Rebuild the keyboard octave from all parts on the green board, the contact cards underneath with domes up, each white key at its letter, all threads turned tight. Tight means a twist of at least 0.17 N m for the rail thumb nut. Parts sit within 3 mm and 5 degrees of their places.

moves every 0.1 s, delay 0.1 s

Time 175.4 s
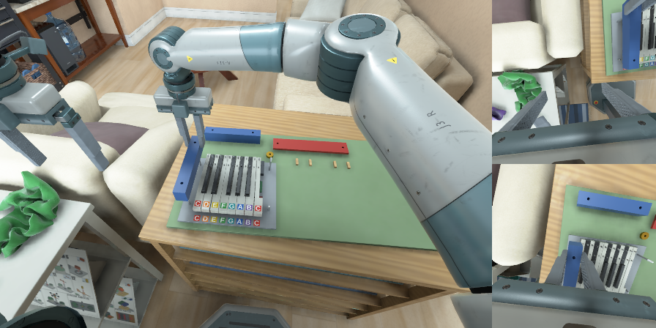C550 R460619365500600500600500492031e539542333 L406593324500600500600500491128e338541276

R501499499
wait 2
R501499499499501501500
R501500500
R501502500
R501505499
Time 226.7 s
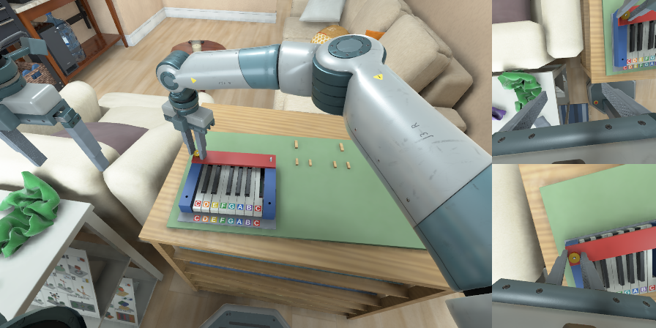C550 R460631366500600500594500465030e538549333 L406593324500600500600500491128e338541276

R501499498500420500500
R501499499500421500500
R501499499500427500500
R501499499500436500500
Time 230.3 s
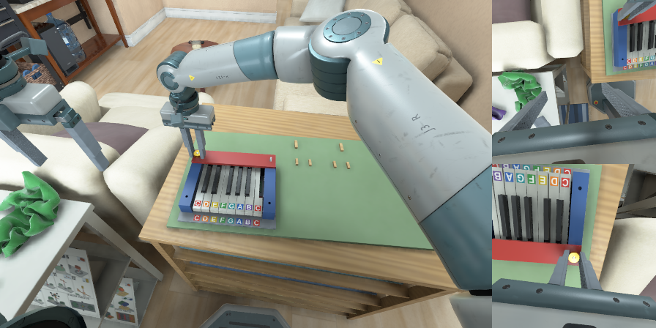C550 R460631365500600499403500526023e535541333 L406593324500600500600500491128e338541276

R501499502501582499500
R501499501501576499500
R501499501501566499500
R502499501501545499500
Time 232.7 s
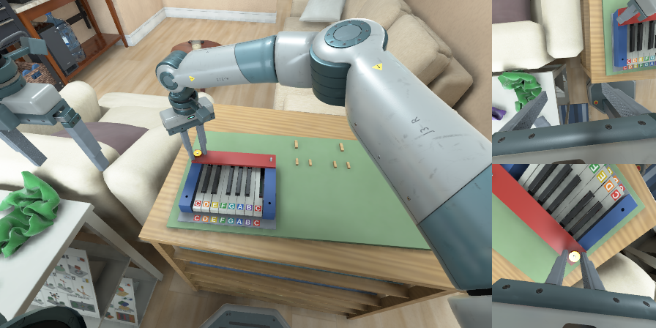C550 R460631366500600500421500438030e536543333 L406593324500600500600500491128e338541276

R501499499500419500500e500507500
R501499499499420500500
R501499499499420500500
R501499499500420500500
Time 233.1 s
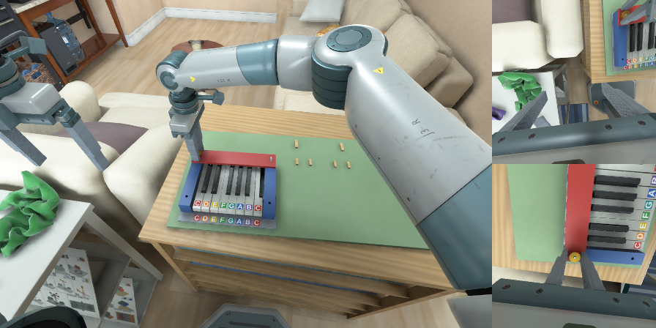C550 R460631366500600500494500400030e537545333 L406592324500600500600500491128e338541276

R501499499500420500500
R501499499500419500500
R501498499500419500500
R501499499500419500500
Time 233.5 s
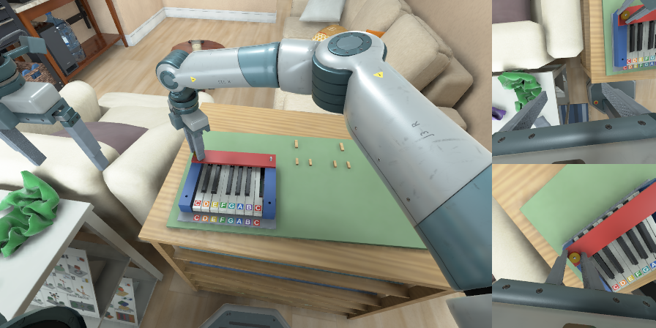C550 R460631366500600500571500429030e538547333 L406592324500600500600500491128e338541276

R501499499500420500500
R501499499500420500500
R501499498500420500500
R501499499500421500500
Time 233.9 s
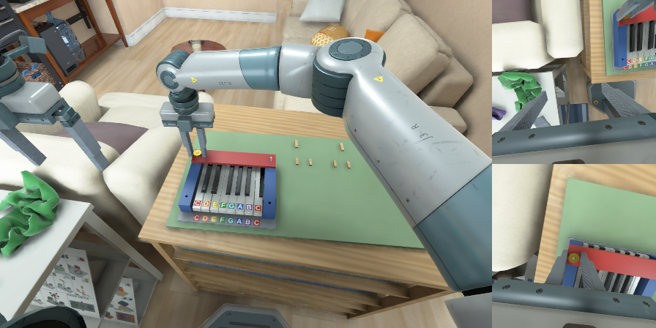C550 R460631366500600500600500506030e538550334 L406592324500600500600500491128e338541276

R501499499500427500500
R500499499500436500500
R501499498500456500500
R501499498500474500500
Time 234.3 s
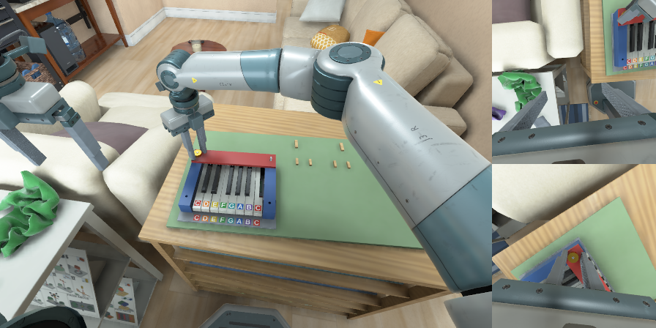C550 R460631366500600500569500572030e539551334 L406592324500600500600500491128e338541276

hold
R501499499
hold
hold
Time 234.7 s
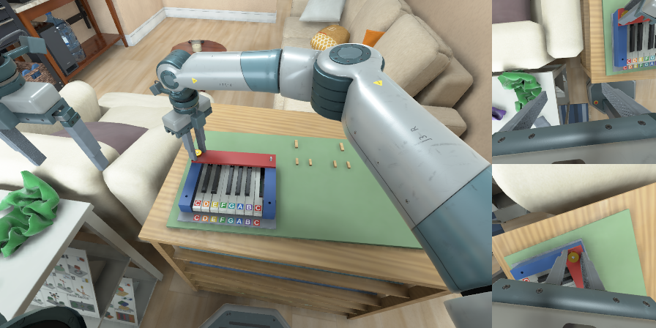C550 R460631366500600500557500582030e539552334 L406592324500600500600500491128e338541276

R500499499500501500492
hold
hold
R502499500501500500492
hold
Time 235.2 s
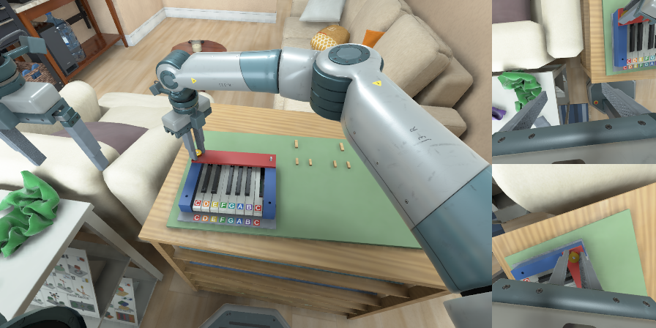C550 R460631365500600500557500582024e538552334 L406592324500600500600500491128e338541276

hold
R502499500500503500500
R502499500500516500500
R501499500501532500500e497495499
R501499500501551500500
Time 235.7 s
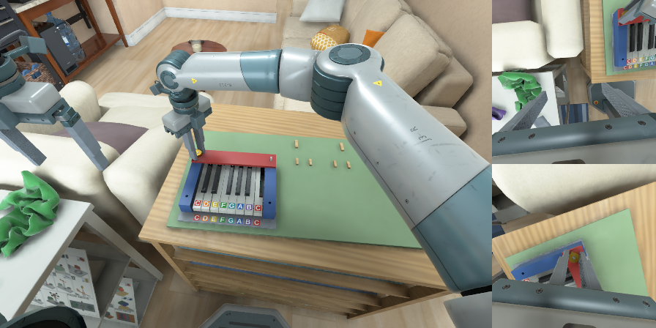C550 R460631365500600500560500580023e539552334 L406592324500600500600500491128e338541276

R501499500500565500500
R501499500500575500500
R501499500500579500500
R501499499500581499500
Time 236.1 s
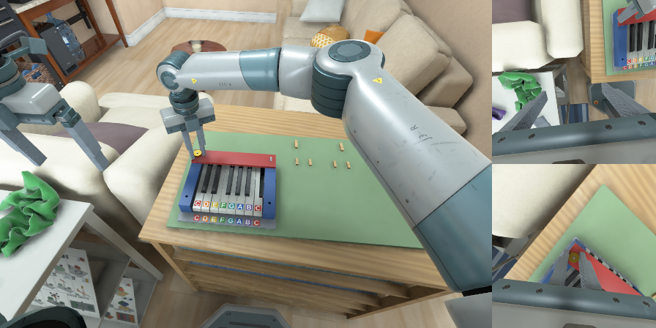C550 R460631366500600500594500533023e538550334 L406592324500600500600500491128e338541276

R501499499500581499500
R501499499500581499500
R500499500501581500500
R500499500501581500500
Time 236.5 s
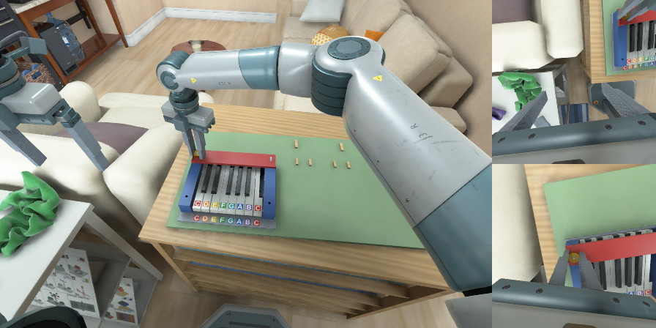C550 R460631365500600500588500452023e538549334 L406592324500600500600500491128e338541276

R500499500501581500500
R500499500501581500500
R500499500501580500500e496491498
R499499501501574500500
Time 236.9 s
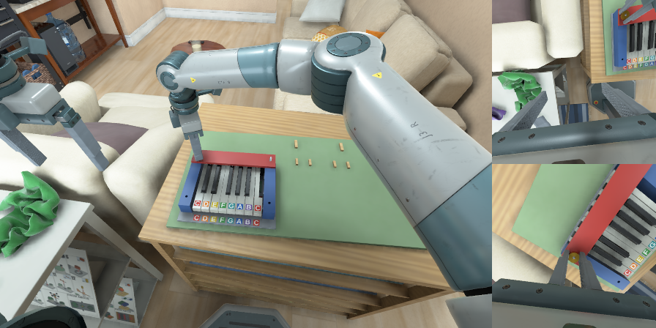C550 R460631365501600500523499403023e537547334 L406592324500600500600500491128e338541276

R499499501501563500500
R499499501501544500500
hold
hold
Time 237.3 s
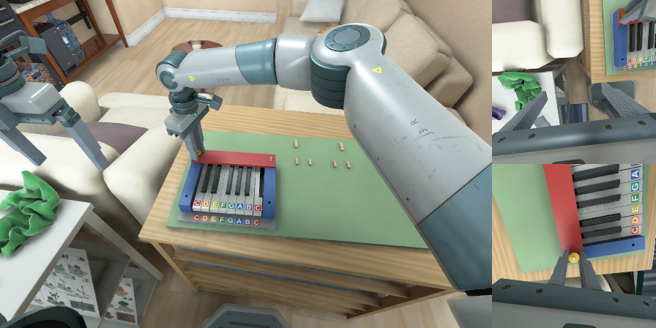C550 R460631365501600499455500411023e536545333 L406592324500600500600500491128e338541276

hold
hold
hold
R499499501501514501500
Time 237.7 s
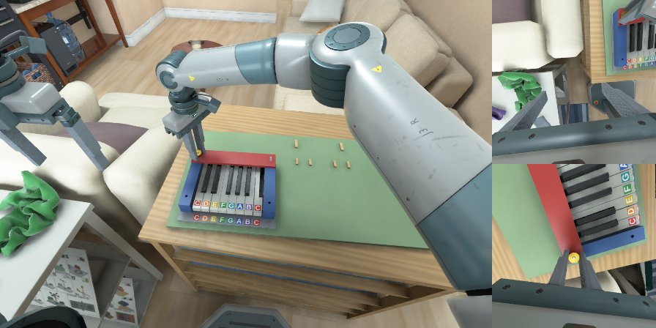C550 R460631365501600499447500415023e536544333 L406592324500600500600500491128e338541276

R499499501501527501500
R499499501502539500500
R500499501502544500500
R500499501502546500500
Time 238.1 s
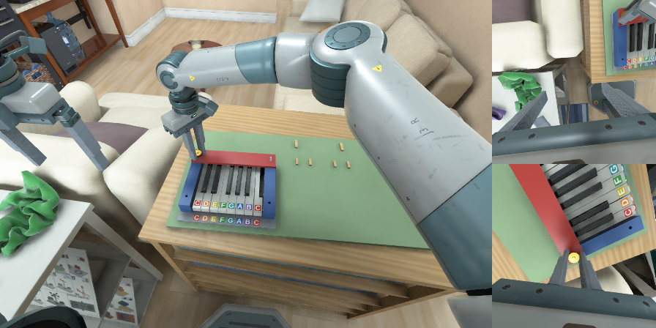C550 R460631365501600499431500428023e536544333 L406592324500600500600500491128e338541276

R500499501501547500500
R500499501501547500500
R501499500500547500500
R501499499501547500500
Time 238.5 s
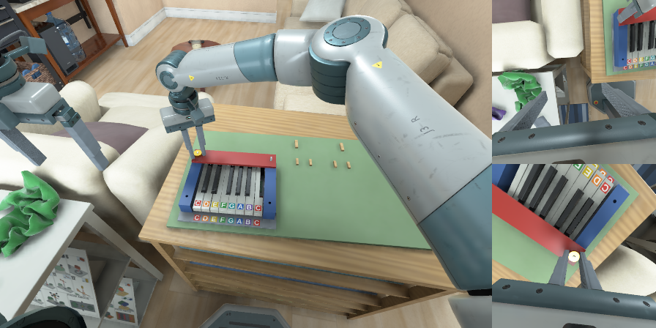C550 R460631366500600500405500468023e536542332 L406592324500600500600500491128e338541276

R501498498501546500500
R500498498501547500500
R500498498500547500500
R500498498500548501500
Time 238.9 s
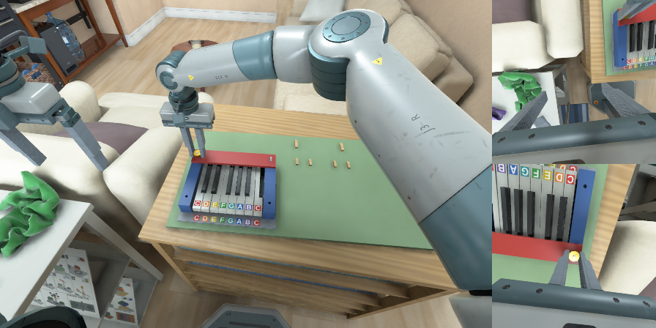C550 R460631366501600500401501515022e535540332 L406592324500600500600500491128e338541276

R500499499500545501500
R500499499500534501500
hold
hold
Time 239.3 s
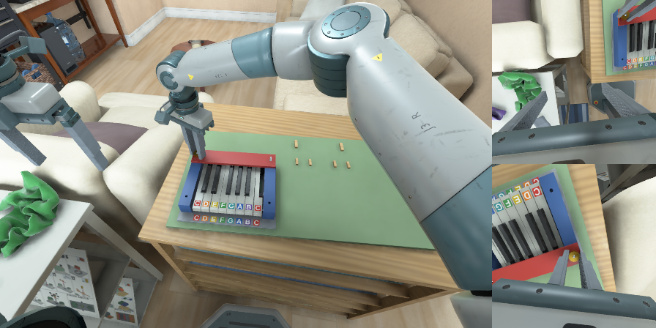C550 R460631366500600500418500557024e534539332 L406592324500600500600500491128e338541276

hold
hold
hold
R500499500500509500500
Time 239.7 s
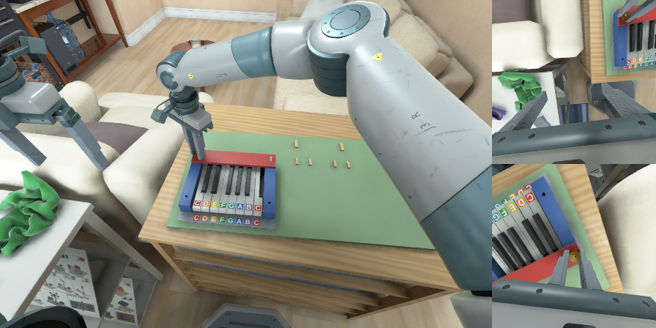C550 R460631366500600500423500564023e534538332 L406592324500600500600500491128e338541276

R500499500500517500500
R499499500501524500500
R499498499501525500500
R499498499501519501500
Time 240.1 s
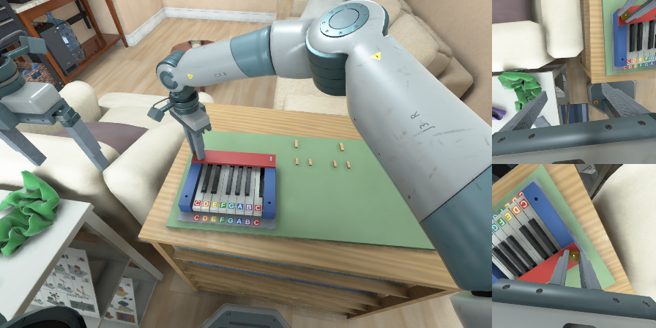C550 R460631366501600500435501576022e534538332 L406592324500600500600500491128e338541276

hold
R499498500500506501500
hold
hold
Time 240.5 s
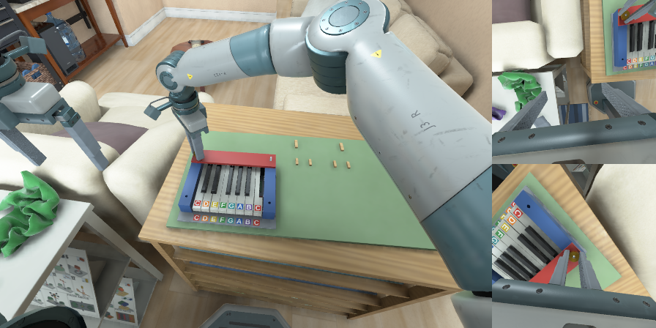C550 R460631365501600500444500583022e534537331 L406592324500600500600500491128e338541276

hold
R500498500501509500500
R500498500501518500500
R500498500501525500500
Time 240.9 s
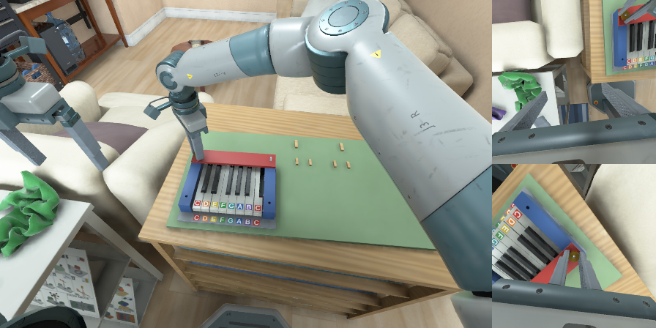C550 R460631365501600500447501585022e533537331 L406592324500600500600500491128e338541276

R499498500500527501500
R499498500500521501500
hold
hold
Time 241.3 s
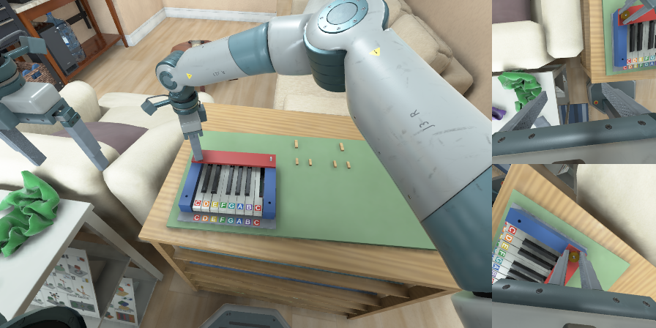C550 R460631365500600499470501595023e533536331 L406592324500600500600500491128e338541276

hold
hold
hold
R501499501501500500510
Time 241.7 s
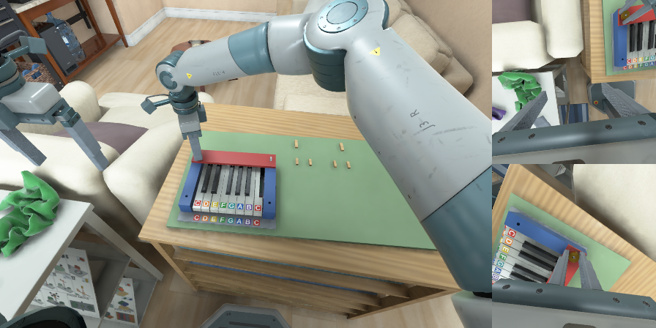C550 R460631365500600499473501596023e533536331 L406592324500600500600500491128e338541276

R501499501501500500509
R501499500
hold
R501494499
R501487499
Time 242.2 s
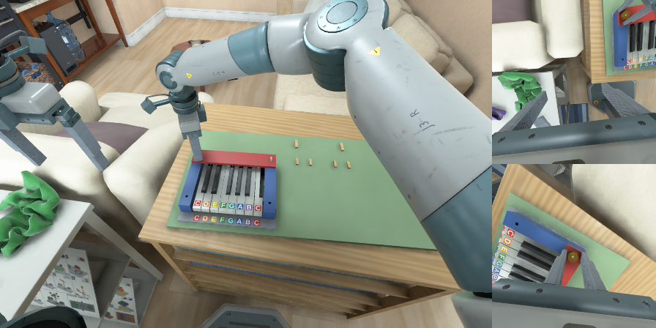C550 R460631366500600500473500596032e533535331 L406592324500600500600500491128e338541276

R503481499500499500500
R506480498500497500500
R516484498500493500500e514489501
R529490499500486500500e526490503
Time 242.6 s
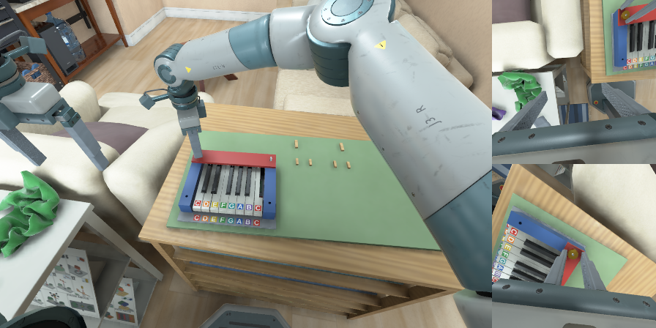C550 R461627366500600500472500596032e534533331 L406592324500600500600500491128e338541276

R546494500500479500500e542490505
R560498500500471500500
R570499501499467500500
R575499501499464500500
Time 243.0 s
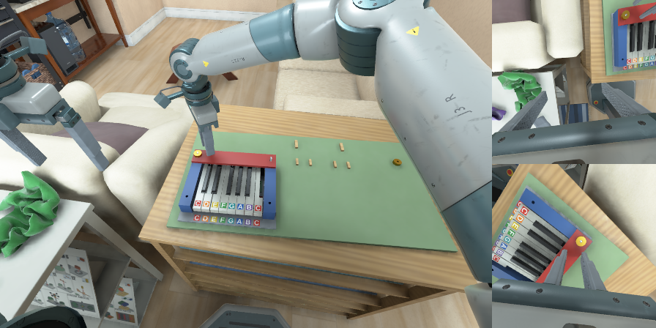C550 R472625366501600501455500589032e545529332 L406592324500600500600500491128e338541276

R578498501499463500500
R578498500500462500500
R578499500500462500500
R578499500500462500500
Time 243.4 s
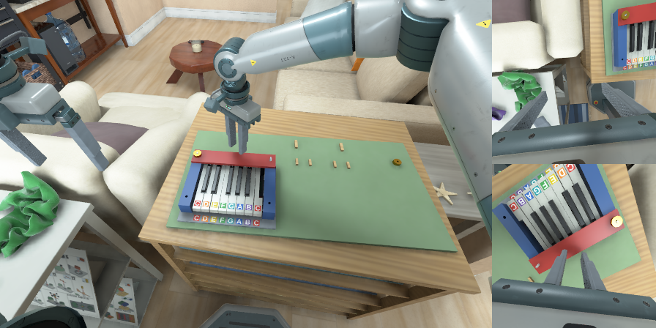C550 R494625367500600500425500566032e567528332 L406592324500600500600500491128e338541276

R579499500499462499500
R579499500499462499500e564504483
R578499500499462499500e562504480
R578499500500462500500e561504477
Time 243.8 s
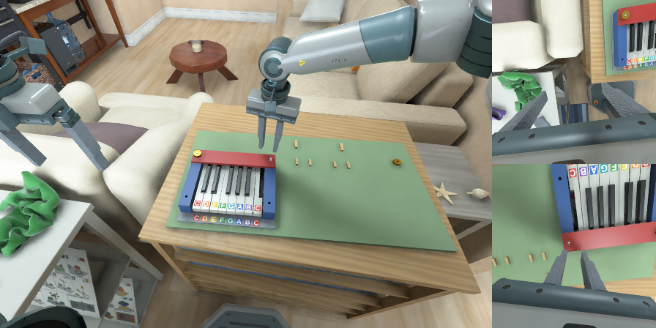C550 R517625367500600500405500531032e588529328 L406592324500600500600500491128e338541276

R578499501500462500500
R578499500500462500500
R579499501500462500500
R578499500500462499500
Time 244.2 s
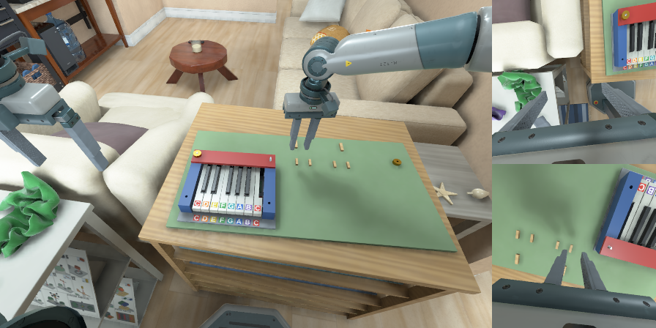C550 R541625367500600500400500491032e607531320 L406593324500600500600500491128e338541276

R578499500500462499500
R578499500500462499500e544507468
R578499501500462500500
R579499501500462500500
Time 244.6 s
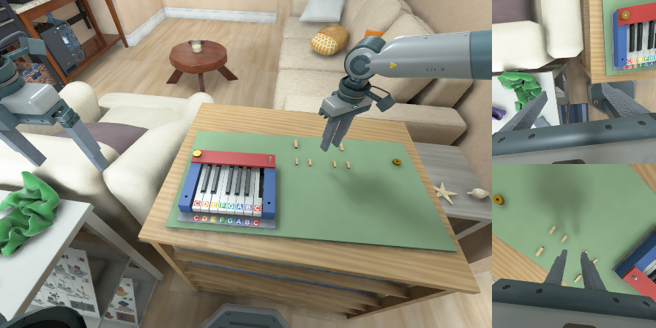C550 R564625368500600500412500453032e623534311 L405592324500600500600500491128e337541276

R578500500500462500500
R579501500500462499500
R578507500500462499500
R578515501500462499500e523515477
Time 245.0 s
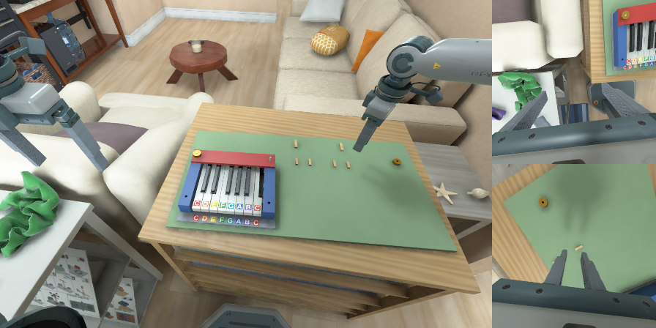C550 R587625368500600500437500423032e635536300 L405592324500600500600500491128e337541276

R575525501500463499500
R571533501500465500500
R561535500500471500500
R546529500500478500500
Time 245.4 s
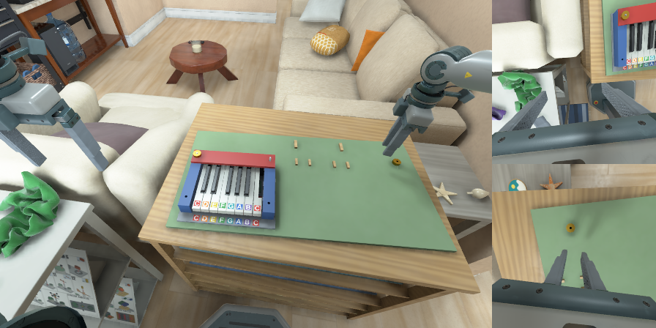C550 R610631369500600500471500404032e642542293 L405593324500600500600500491128e337541276

R530520499501485499500
R516510499
hold
hold
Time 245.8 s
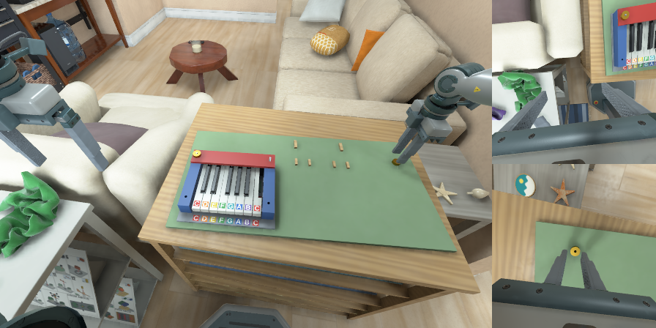C550 R622639369500600500490500400032e644547290 L405593324500600500600500491128e337541276

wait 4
R499499499
hold
R499499500
hold
hold
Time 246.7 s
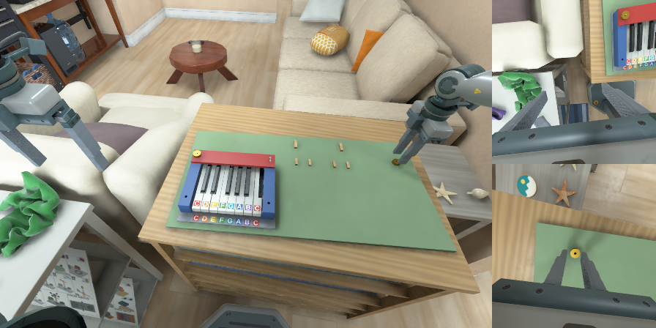C550 R623639369500600500492500400032e644547290 L405593324500600500600500491128e337541276

hold
R500501497
R501504495499501501500
R501510495
R501515496
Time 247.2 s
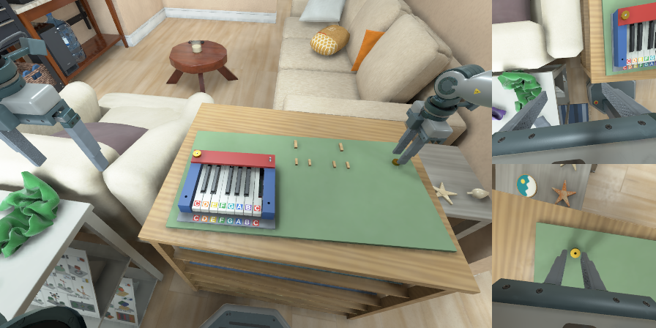C550 R623640369500600500491500400032e644547290 L405593324500600500600500491128e337541276

R500515498500500500500
R500512499
hold
R500503499
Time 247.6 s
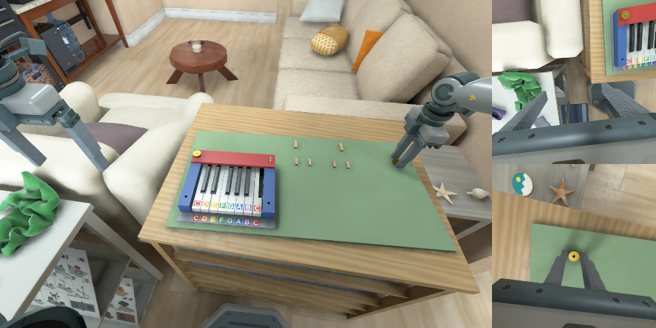C550 R623644368500600499491499400032e644550290 L405593324500600500600500491128e337541276

hold
hold
hold
R500499499500500500468
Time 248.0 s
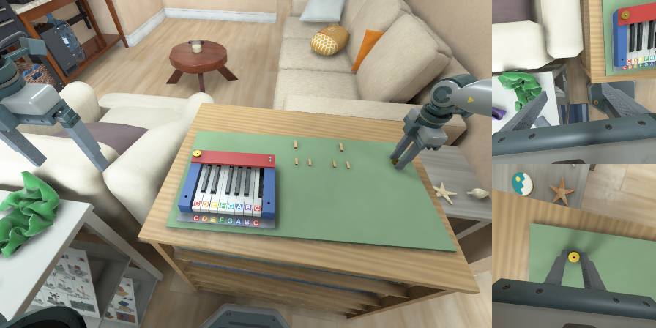C550 R623645368500600500491500400032e644550291 L405593324500600500600500491128e337541276

hold
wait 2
R500497499
R499490499500499500500
R496479499500497500500
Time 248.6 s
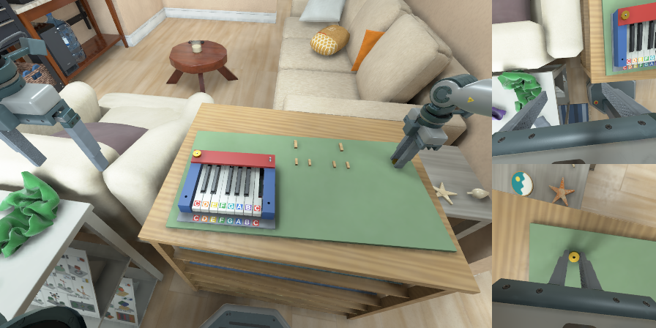C550 R623645368500600499491499400023e644550291 L405593324500600500600500491128e337541276

R485462498500490500500e499481499
R472448497500481500500e497475501
R454444495500468500500e493471505
R438449494500457500500
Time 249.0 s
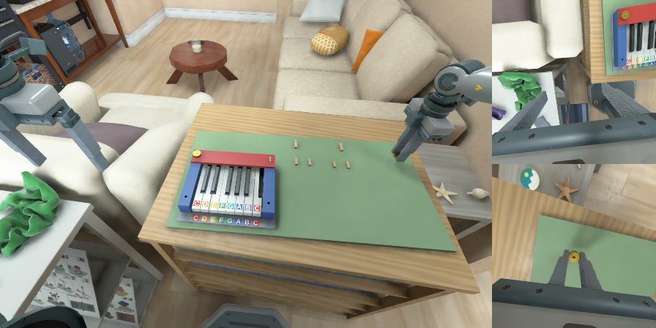C550 R618634368500600500502500400023e644546290 L405593324500600500600500491128e337541276

R427465493500449500500
R422480493499445500500
R420491492499444500500
R419496492499443501500e470494533
